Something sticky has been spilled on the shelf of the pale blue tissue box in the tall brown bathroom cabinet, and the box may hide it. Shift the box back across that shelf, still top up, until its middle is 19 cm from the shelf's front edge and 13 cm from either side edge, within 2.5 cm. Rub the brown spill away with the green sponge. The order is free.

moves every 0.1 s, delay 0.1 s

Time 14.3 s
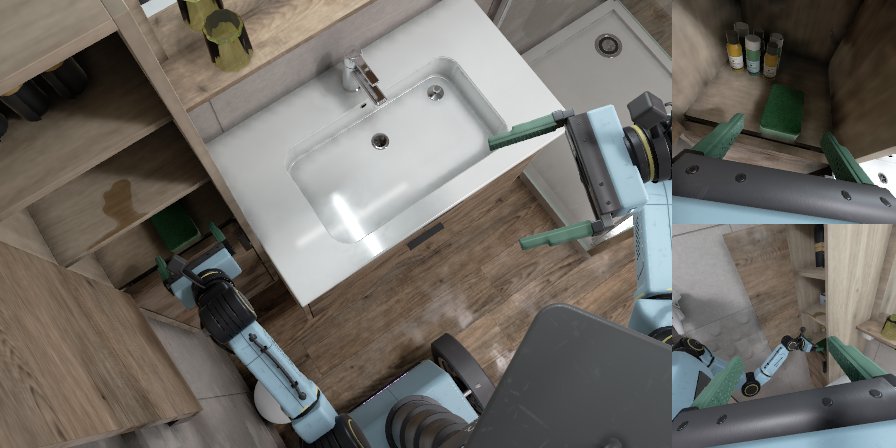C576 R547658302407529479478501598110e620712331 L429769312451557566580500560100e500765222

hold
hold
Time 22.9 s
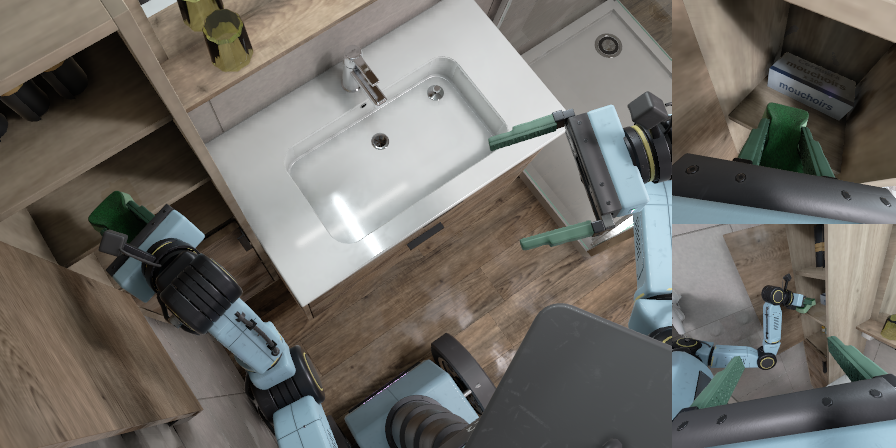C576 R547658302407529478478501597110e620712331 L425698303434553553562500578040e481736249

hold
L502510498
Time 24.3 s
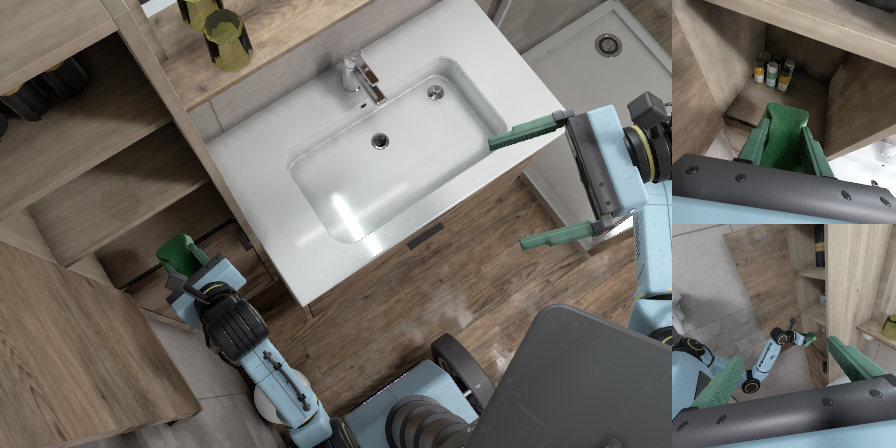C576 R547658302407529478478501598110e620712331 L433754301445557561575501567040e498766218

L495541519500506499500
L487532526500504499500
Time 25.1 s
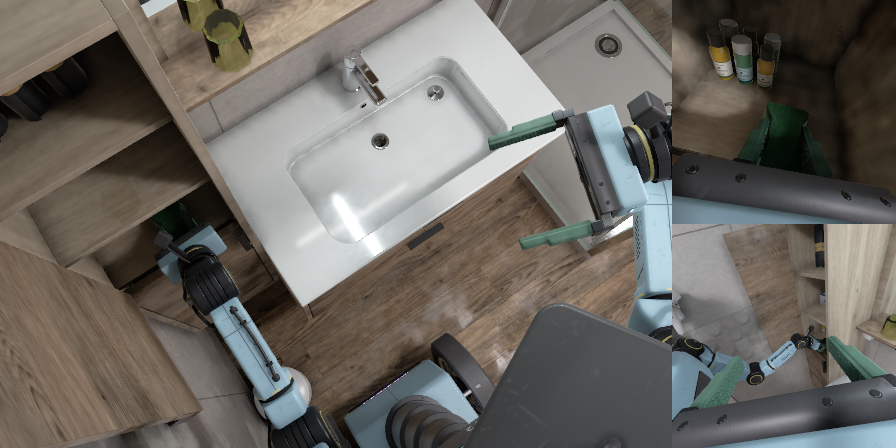C576 R547658302407529479478501598110e620712331 L420775324451558565580500560040e486759227

L493509511
L496506506
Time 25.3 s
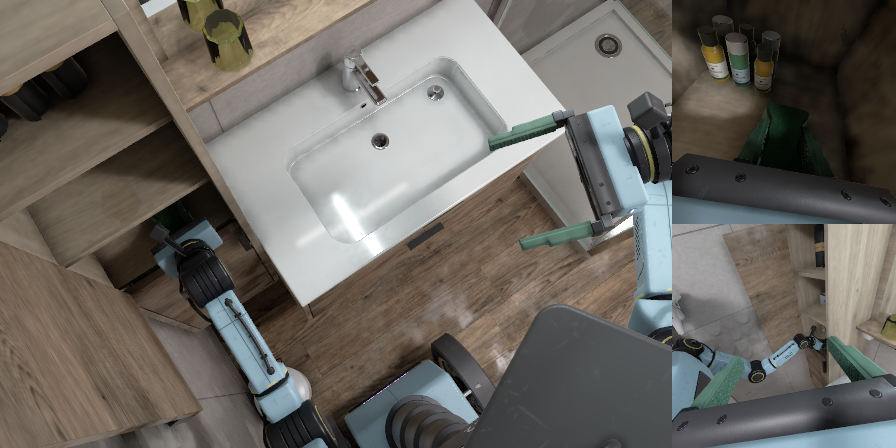C576 R547658302407529479478501598110e620712331 L418777326451557565580500560040e485758228

hold
hold
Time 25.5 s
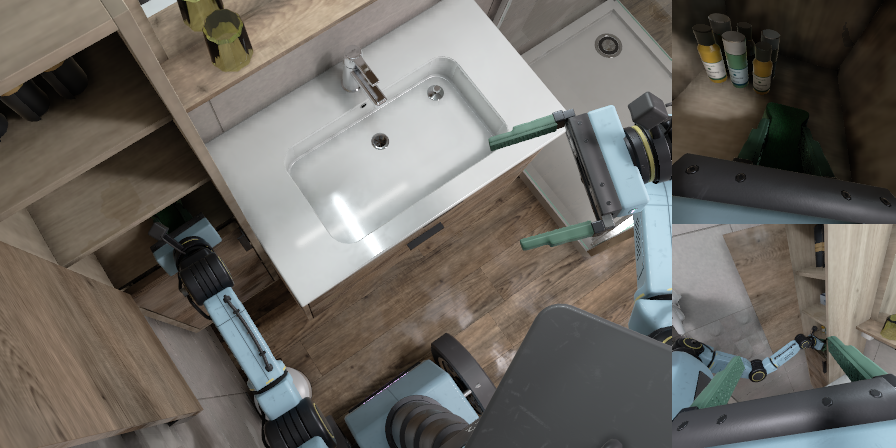C576 R547658302407529479478501598110e620712331 L418777327451557565580500560040e485757229

hold
L500501501499500500540
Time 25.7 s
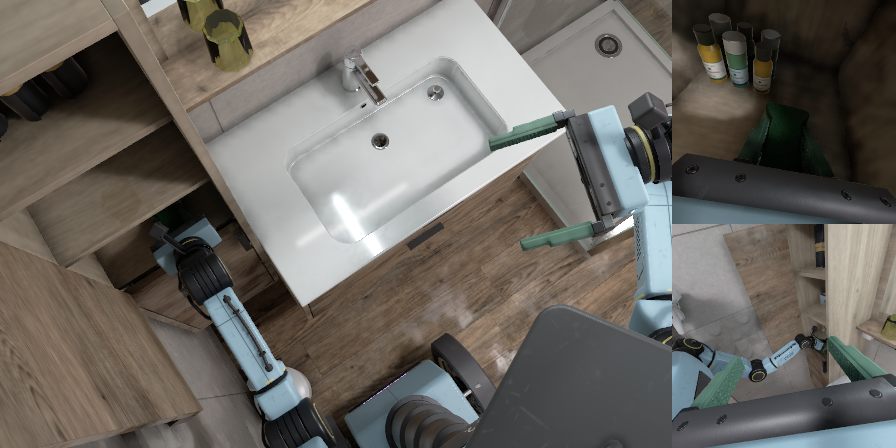C576 R547658302407529479478501598110e620712331 L418777327451557566580500560040e485757229

L500501500499500500540
L500501500500500500539
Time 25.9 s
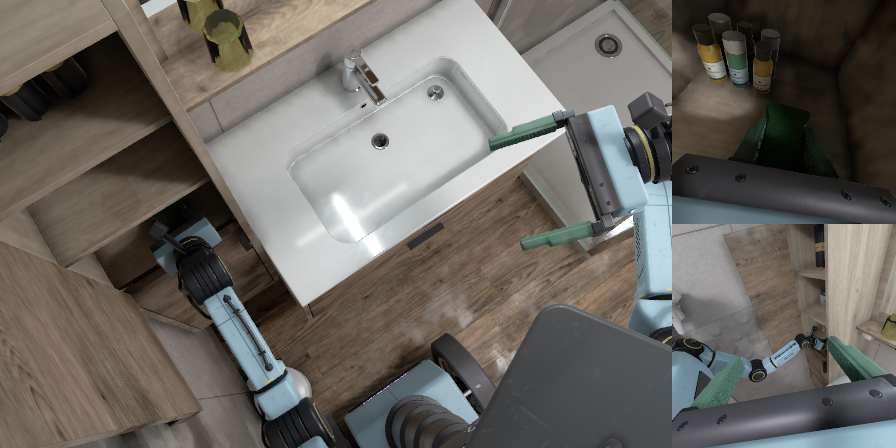C576 R547658302407529478478501598110e620712331 L418777327451558565580500560061e485757229

hold
hold
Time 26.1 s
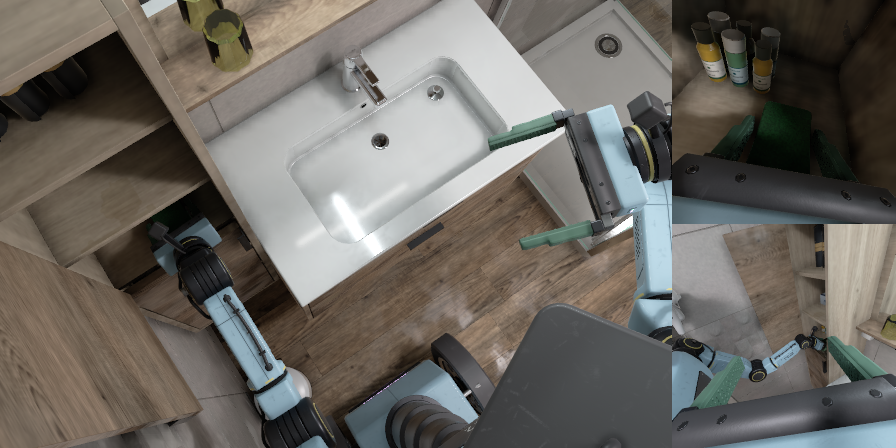C576 R547658302407529478478501598110e620712331 L418778327451557565580500560085e485757229

hold
L501499499
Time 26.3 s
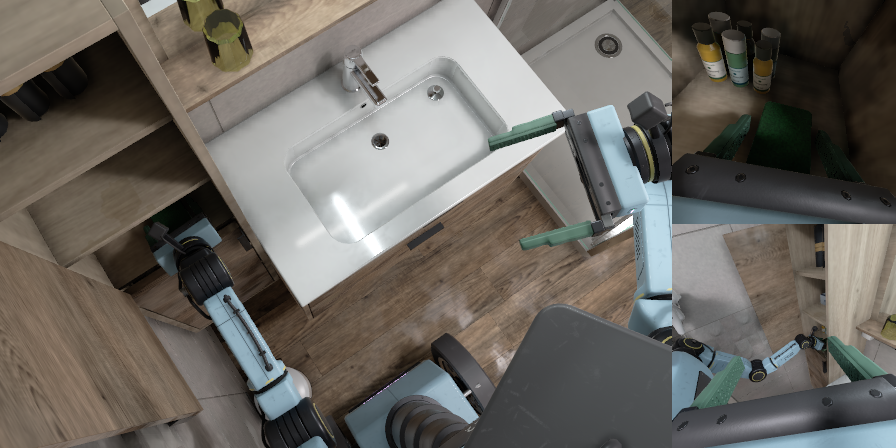C576 R547658302407529478478501598110e620712331 L418777327451557565580500560085e485757229

L506495492
L512491484
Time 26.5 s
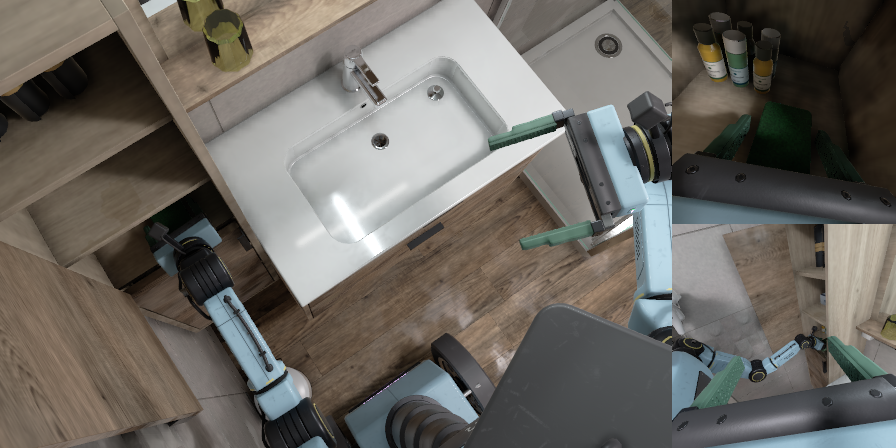C576 R547658302407529478478501597110e620712331 L419776325450557565580500560085e486759227

L517488476
L521485470
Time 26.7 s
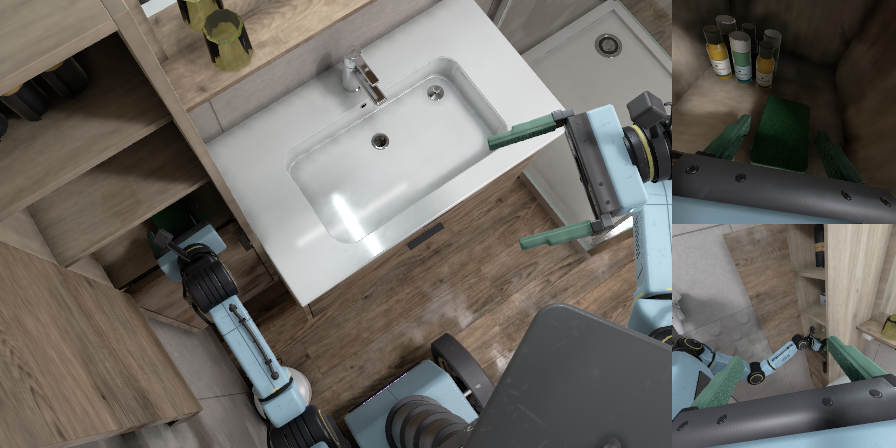C576 R547658302407529478478501597110e620712331 L423774320451557565580500560085e489762224

L524484466500499500500
L524485466
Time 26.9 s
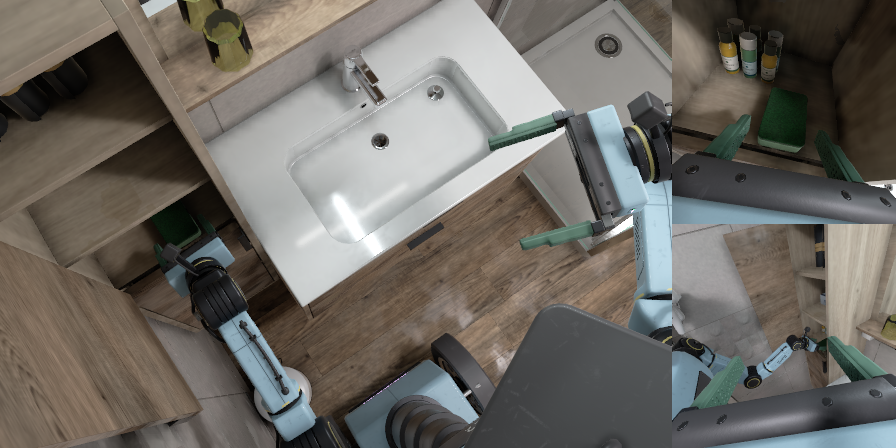C576 R547658302407529478478501597110e620712331 L428770313450557565579500561085e493765218

L519488472500499500500
L513492481
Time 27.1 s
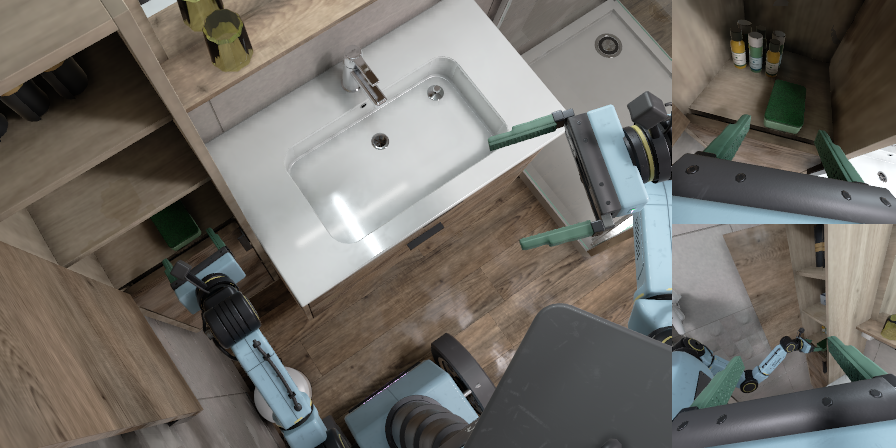C576 R547658302407529478478501597110e620712331 L433767306450557565579500561085e497768214

L507496491
hold
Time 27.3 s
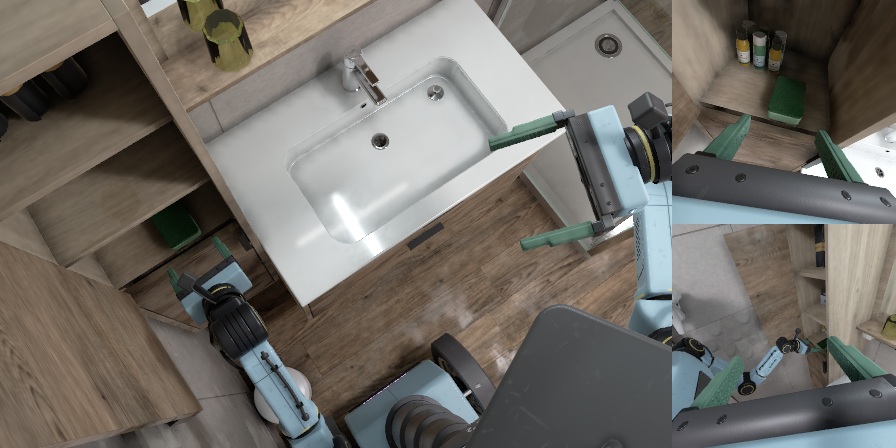C576 R547658302407529478478501597110e620712331 L435766304450557565579500561085e498769212

L500501500
hold
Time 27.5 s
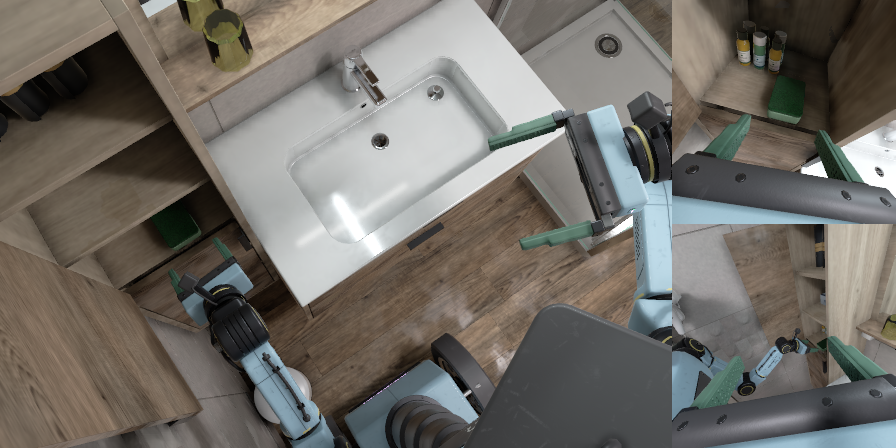C576 R547658302407529478478501597110e620712331 L435766304450557565579500561085e498769212

hold
hold
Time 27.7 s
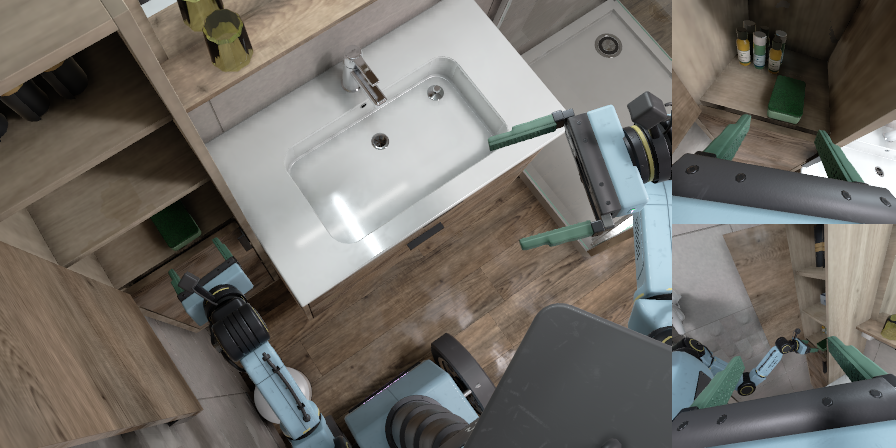C576 R547658302407529478478501597110e620712331 L435766304450557565579500561085e498769212

hold
hold
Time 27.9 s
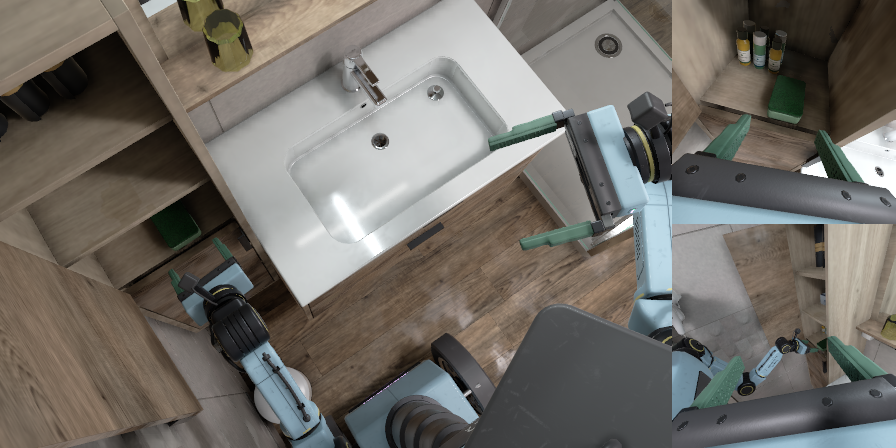C576 R547658302407529478478501598110e620712331 L435766304450557565579500561085e498769212

hold
hold
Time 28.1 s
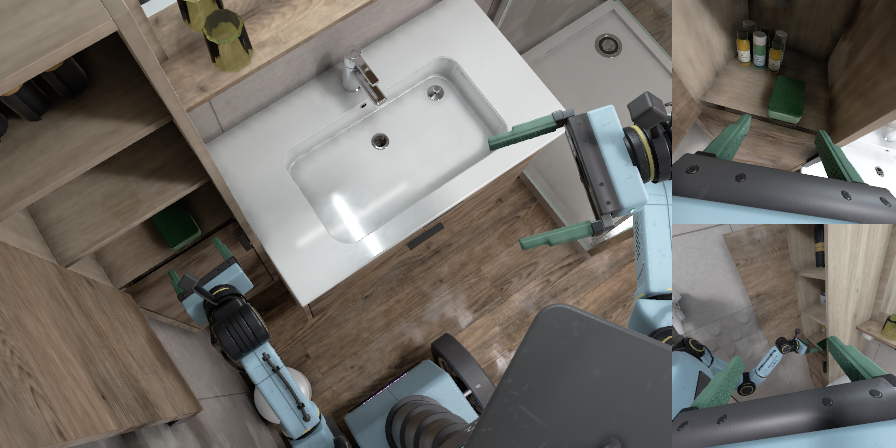C576 R547658302407529478478501598110e620712331 L435766304450557565579500561085e498769212

hold
hold
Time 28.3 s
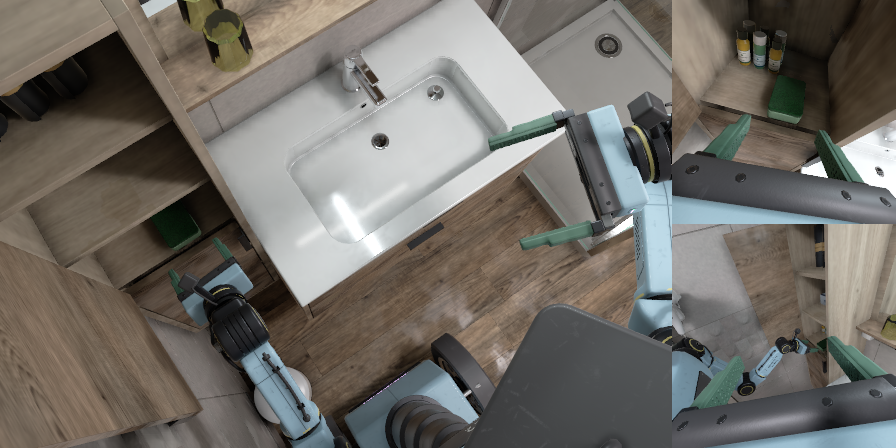C576 R547658302407529479478501598110e620712331 L435766304450557565579500561085e498769212

hold
hold
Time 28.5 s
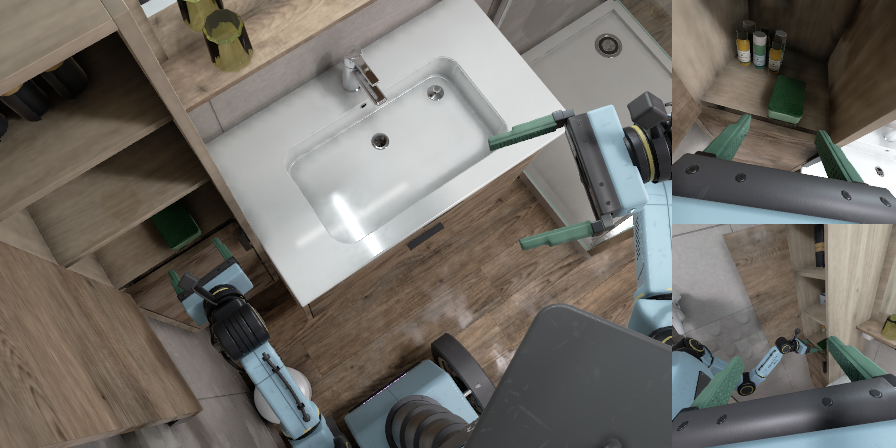C576 R547658302407529479478501598110e620712331 L435766304450557565579500561085e498769212

hold
hold
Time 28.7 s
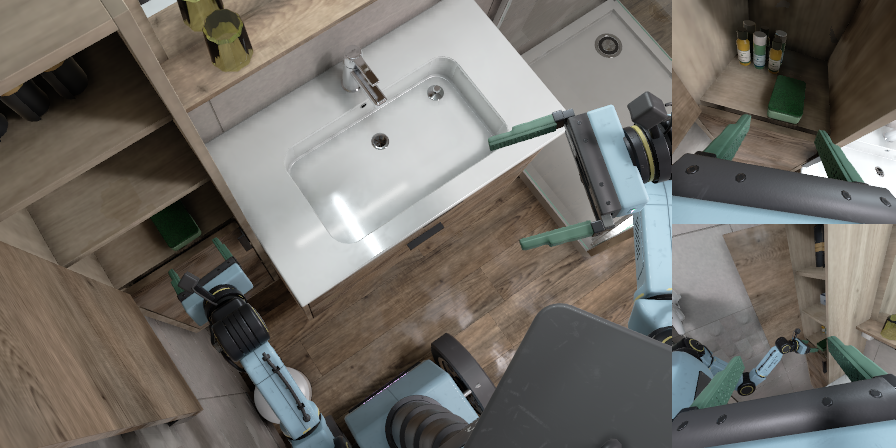C576 R547658302407529479478501598110e620712331 L435766304450557565579500561085e498769212

done
